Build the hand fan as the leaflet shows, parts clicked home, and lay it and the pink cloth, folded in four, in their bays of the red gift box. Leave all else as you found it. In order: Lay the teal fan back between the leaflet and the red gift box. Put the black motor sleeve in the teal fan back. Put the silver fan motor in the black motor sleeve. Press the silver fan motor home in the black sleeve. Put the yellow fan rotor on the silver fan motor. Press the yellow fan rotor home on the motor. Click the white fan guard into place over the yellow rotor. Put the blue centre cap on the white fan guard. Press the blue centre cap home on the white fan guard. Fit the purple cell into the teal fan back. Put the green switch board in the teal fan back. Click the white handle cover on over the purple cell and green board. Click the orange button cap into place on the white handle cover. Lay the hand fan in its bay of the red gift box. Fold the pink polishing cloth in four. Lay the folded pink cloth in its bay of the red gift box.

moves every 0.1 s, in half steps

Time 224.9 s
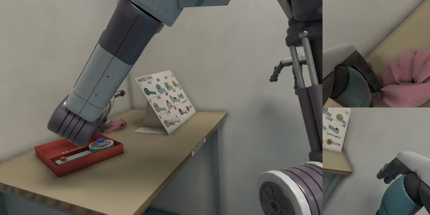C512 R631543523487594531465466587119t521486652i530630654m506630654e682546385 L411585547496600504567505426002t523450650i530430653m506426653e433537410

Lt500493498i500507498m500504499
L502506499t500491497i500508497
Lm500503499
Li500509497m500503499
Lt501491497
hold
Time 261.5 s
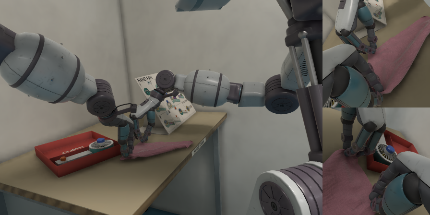C512 R469579488496600498405496468000t521553651i530566654m506565652e602543472 L456580453500600501485500401000t522450652i530431654m506432653e390458357

L499486498500494500500
R500494500
hold
Rt501500500i500497499m500501501
Rt501497501i500499500m500503502
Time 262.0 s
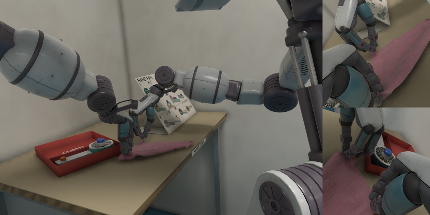C512 R469576488497600499406497467000t521553651i530566654m506565653e602542474 L456578453500600501488500401000t522450652i530431654m506432653e390457357

R497500502500496500500t500489502i500507501m500509502
R492500506500492500500t500480501i500518501m500519501
R489500509500490500500t500477501i500522500m500521500
R489502509500492500500m500515500
R494500505500494500500
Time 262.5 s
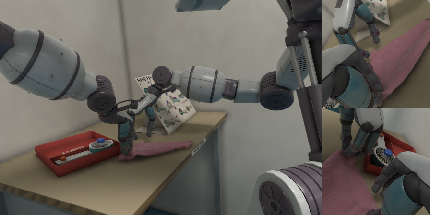C512 R467576490497600498408497462039t521529653i530588655m506588654e599540475 L456578453500600501488500401000t522450652i530431654m506432653e390457357

R497498502
Ri500501500m500501500
hold
hold
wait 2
R502506496t500498500i500502500m500502500
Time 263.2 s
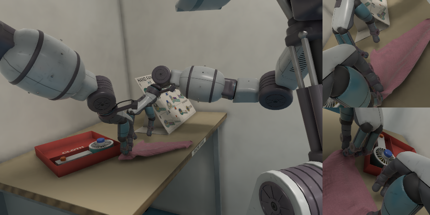C512 R467576490497600498408497461044t521526653i530590654m506590655e598540476 L456578453500600501488500401000t522450652i530431654m506432653e390457357

R502512493t500496500i500504500m500504500
R503520490
R503524490502500499500
R504528492
R503524495
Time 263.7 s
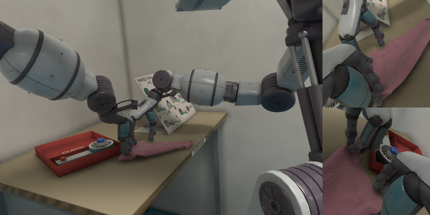C512 R468581488498600499408497461052t521522653i530594654m506594655e599542474 L456578453500600500488500401000t522450652i530431654m506432653e390457357

R502518499
R500512500
hold
hold
hold
R500506500t501500500
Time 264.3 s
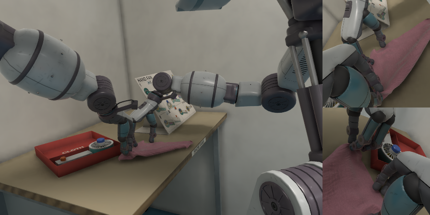C512 R468583488498600499408498461052t521522653i530594654m506594655e599542473 L456578453500600500488500401000t522450652i530431654m506432653e390457357

hold
R500508500
Rt501502500i500499500m500498500
R500506500t500505500i500495500m500495500
hold
Rt500501500i499500500m500499500
Rt501507499i500498499m500499499
Rt501514498i500494499m500497499
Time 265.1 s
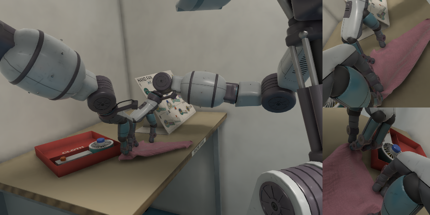C512 R468583488498600500408498461045t521524653i530589654m506590654e599542473 L456578453500600500488500401000t522450652i530431654m506432653e390457357

Rt502520496i500489498m500494498
Rt502518497i500490499m500494499
R500506500t501509499
Rt500508499i500494499m500495500
R500504500t500507499i500494499m500495500
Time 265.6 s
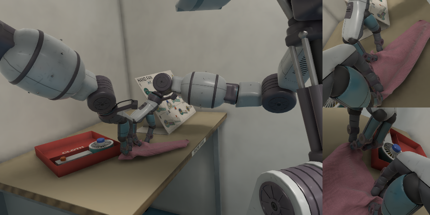C512 R468583488498600499408498461014t523545650i530576652m506581653e599542473 L456578453500600501488501401000t522450652i530431654m506432653e390457357

R500506500t500505499m500495500
R498506501t500499501i500500501
Rt499496502m500499501
R500508500t499494503i500503502
R500508500t499494502
Rt499496502i500501501m500499500
Rm500498500
R501508502t499498501i500500501m500498500
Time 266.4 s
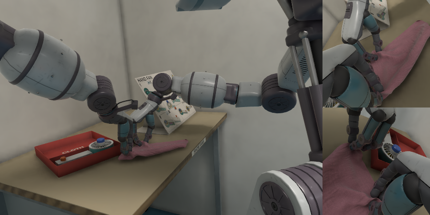C512 R468583488497600499408497461008t523546651i530574653m506576654e599542473 L456578453500600501488500401000t522450652i530431654m506432653e390457357

Rt500504499i500496499m500496499
R501508502t500510497i500492497m500494498
Rt500511497i500491497
Rm500496499
hold
